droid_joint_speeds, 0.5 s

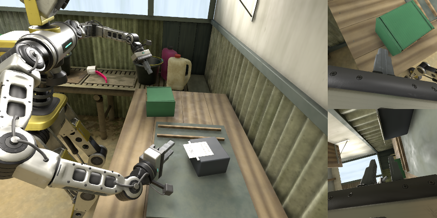R joints 33 69 -66 80 17 49 -42, 495 -308 98, 63 77 -3, -4 0 -100, 28. L joints 31 82 -38 119 -90 46 -14, 440 272 151, 48 -47 -74, -70 -72 0, 0. Torso joints 407. Base. Camera 403 -837 581, 10 85 -52, 100 -8 5

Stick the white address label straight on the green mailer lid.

[-0.39, 0.00, 0.31, 0.07, 0.61, -0.25, -0.62, 0.72, 0.00, 0.00, 0.00, 0.00, 0.00, 0.00, 0.00, 1.00, 0.000, 0.000, 0.000, 0.000]
